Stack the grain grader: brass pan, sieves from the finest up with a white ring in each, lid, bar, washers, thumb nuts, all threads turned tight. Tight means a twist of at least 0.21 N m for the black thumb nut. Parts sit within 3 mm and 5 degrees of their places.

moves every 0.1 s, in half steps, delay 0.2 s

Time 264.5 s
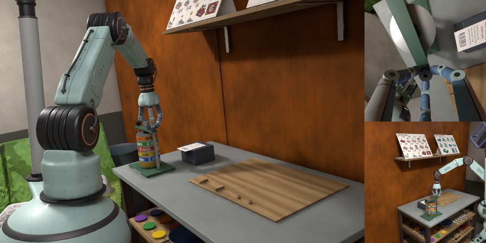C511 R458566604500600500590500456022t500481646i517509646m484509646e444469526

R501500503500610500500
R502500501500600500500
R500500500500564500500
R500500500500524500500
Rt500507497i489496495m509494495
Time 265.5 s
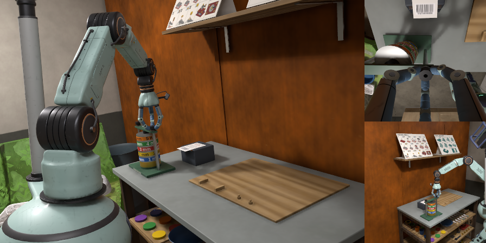C511 R458566605500600501501501400022t500481646i517510646m484509646e444469526

R500498500500450500500t500496500i504502500m497502500
R500500500500424500500m498502499
R500500500500404500500i501501500
R500500500500396500500t500498500i501500500m498501500
R500500500500396500500m498501501
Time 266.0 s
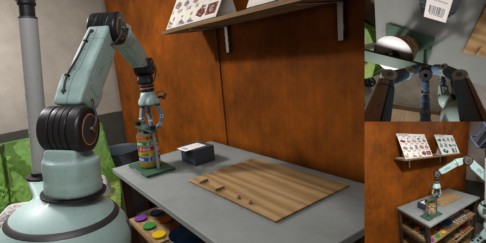C511 R458565605500600501535501406030t500477646i521512647m481511646e444469526

R500500500500396500500i501501500m498501501
R500500500500394500500
R500500500500394500500m499500500
R500500500500394500500m499500500
R500500500499394502500
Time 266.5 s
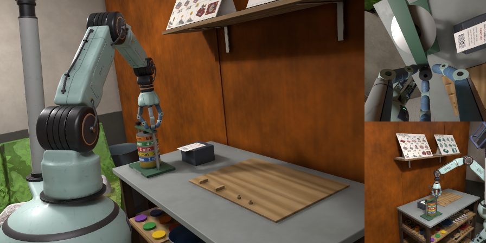C511 R458565605500600501597500477034t500475646i522512647m479513647e444469526

R500500500499394502500
R500500500500396500500
R500500500500396500500
R500500500500394500500
R500500500500394500500
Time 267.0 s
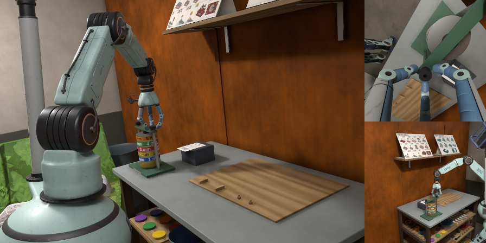C511 R458565605500600501573499569035t500475646i522513647m478513647e444469526

R500500500500394500500
R500500500500394500500
R500500500500394500500
R500500500500394500500
R500500500500396500500
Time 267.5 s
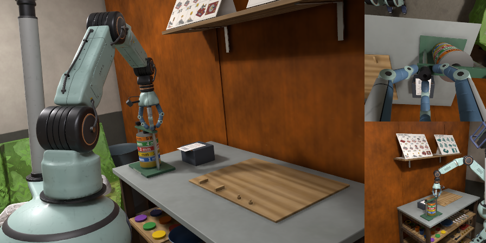C511 R458565605500600501482499598035t500475646i522513647m478513647e444469526

R500500500500394500500
R500500500500392500500
R500500500500392500500
R500500500500396500500
R500500500500396500500i499499500m501499500
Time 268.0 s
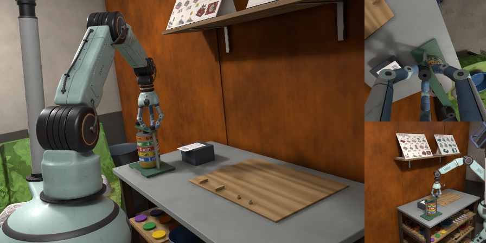C511 R458565605500600501408499538035t500475646i522513647m478513647e444469526

R500500500500396500500t500504499i495497498m505497498
R500500500500402500500t500504500i496498500m504498500
R500502500500438500500t500509500i492495500m504498500
R500504500501482498500t500503501i497499501
R500502500500520500500t500498500i499499500m504498500
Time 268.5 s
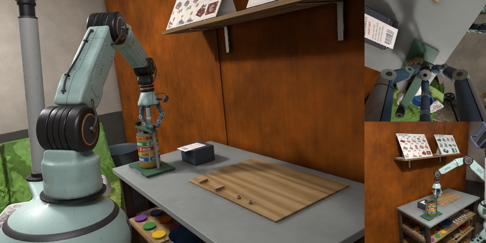C511 R458565605500600501416500446028t500478646i519511646m481511646e444469526

R498502499500548500500i501500499m504498500
R500502500500576500500m502499500
R500500500500596500500t500509497i490495496m507495496
R502500501500602500500t500516494i482491491m514491491
R502500501500604500500t500521491i476487486m521486485
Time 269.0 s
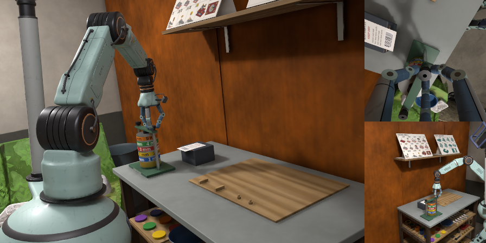C511 R458566605500600501405500468026t500477646i519510646m484510647e444469526

R500500500500606500500i478487487
R500500500500606500500m520485486
R500498500500606500500
R500498500500606500500m519485487
R500500500500604500500
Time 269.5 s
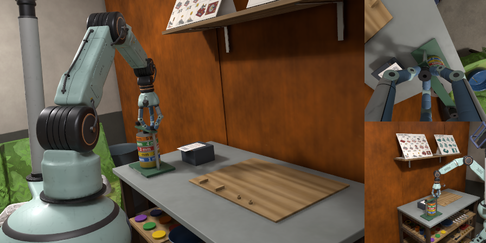C511 R458566605500600501420499560020t500481646i515509645m486511646e444469526

R501500498500604500500
R501500498500606500500
R498500499500606500500
R498500499500606500500
R498500499500606500500
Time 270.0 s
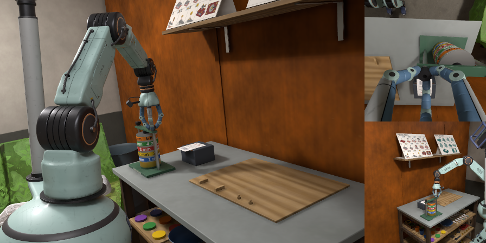C511 R458566605500600501505499600020t500481646i515509646m486511646e444469526

R498500499500606500500
R498498499500600500500
R498498499500562500500
R498500499500522500500
Rm518483487
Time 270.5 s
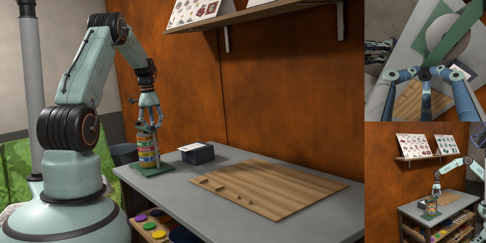C511 R459566605500600501585500552020t500481646i515509646m487512646e444469526

hold
R497500501500506500500
R497500501500538500500
R497500501500574500500
R497500501500590500500
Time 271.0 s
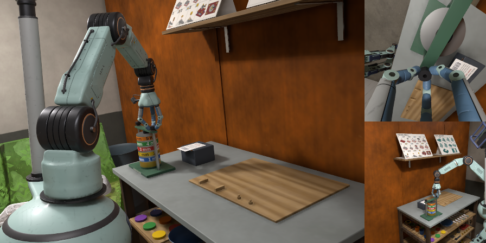C511 R459566605500600501591500542020t500481646i515509646m487512646e444469526

R497500501500588500500i477489486m516481487
R497500501501556498500
hold
R498500503500504500500i475491486m514479488
hold
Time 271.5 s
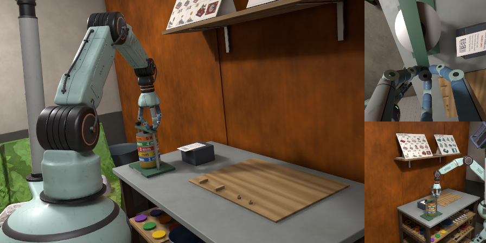C511 R459566604500600501597500477021t500481646i517507646m488513645e444469526

Ri475492486m513478488
R498500503500506500500
R498500503500526500500
R499500502500542500500i474493486m512477488
R497500501500532500500
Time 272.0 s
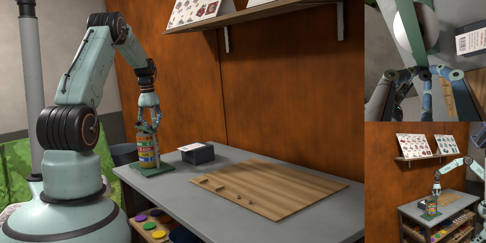C511 R459566604500600501597500475021t500481646i517507646m488513646e444469526

hold
hold
Rt500514493i479496490m512483491
Rt500505498i493499497m504494498
R499500502t500499500i501500500m499500500
Rt500497500i503501500m497500500
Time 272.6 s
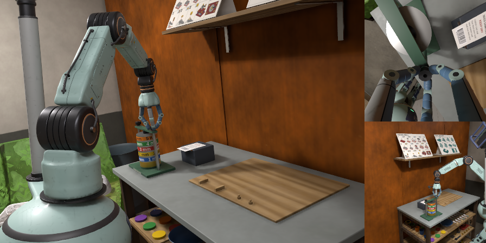C511 R459566604500600501590500456021t500481646i517507646m488514646e444469526

Rt500495500i504502500m495501500
Rt500493500i505505500m491501500
Rt500496500i504505500m490500500
Rm493498500
R500496500i501502500m497497500
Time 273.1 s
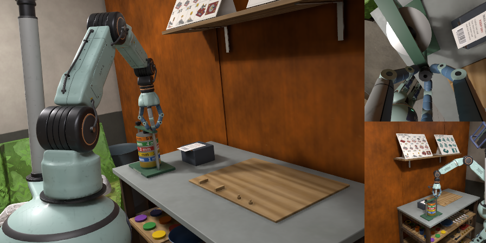C511 R458566605500600501590500456031t500475646i521509646m484516646e444469526

R500482500
R499466497
R495452484
R492446466
R484460438
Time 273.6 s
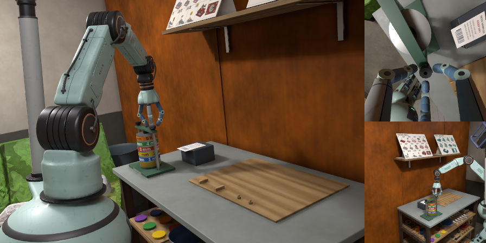C511 R458562604500600501590500456037t500474646i523513646m477514646e444468525

R480478418
R478486412
R481490420
R484492438
R490496460
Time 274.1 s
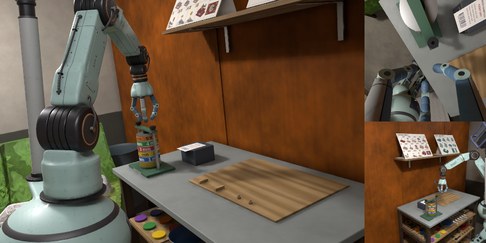C511 R454553587500600501590501456037t500474646i523513646m477514646e441455509

R495498484
hold
R500500500
hold
R501500503500498500500
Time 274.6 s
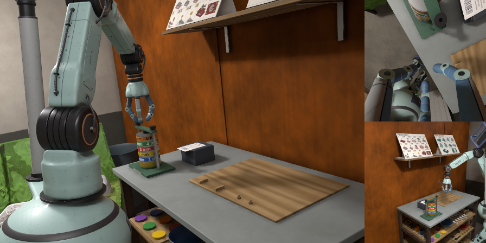C511 R452552578500600501590500456037t500474646i523513646m477514646e440450501

R500502512500486500500
R497504521500472500500
R496506528500464500500
R498506529500464500500t500498500i501501500m498501500
R498506529500462500500
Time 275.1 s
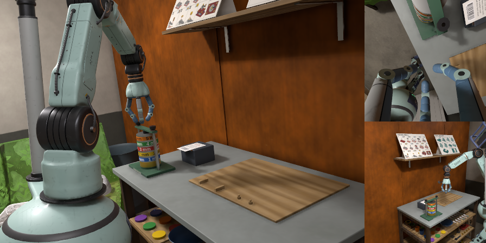C511 R452553580500600501594500465037t500474646i523513646m477514646e440451503

R499506527500462500500t500496500i503503500m496502500
R498506529500464500500
R498506529502464501500t500495500i505503500m496502500
R498506529502464501500
R499506527500464500500t500495500i505502500m495502500
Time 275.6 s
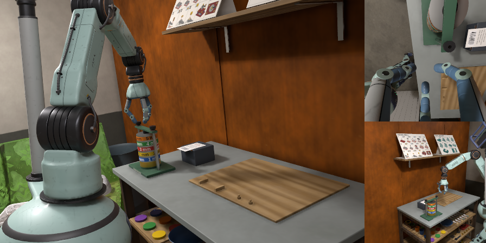C511 R451554587500600500600500496042t500471646i525514646m475515646e440455510

R497506526500464500500
R498506529500464500500t500495500i504503500m495503500
R498504529500464500500
R498506529500462500500t500495500i504503500m496503500
R498506529502462501500
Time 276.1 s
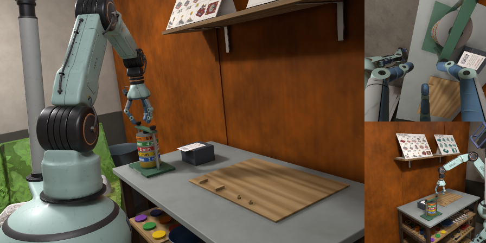C511 R450556595500600501594500533056t500464646i531518646m469518646e440459516

R498506529502464501500t500495500i505502500m495503500
R499504527501464498500
R499506527501464498500t500495500i505503500m495503500
R496506528500464500500
R496506528500464500500t500495500i505503500m496502500
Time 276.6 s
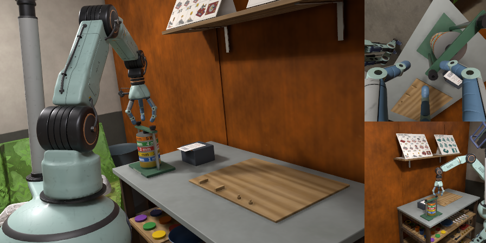C511 R450557602500600501579500561068t500458646i536521646m464521646e440464522

R498506529500464500500
R499506527500464500500t500495500i505503500m495502500
R499506527500464500500i503502500m496502500
R498504529500464500500t500495500i504503500m495503500
R498506529502464501500i503502500
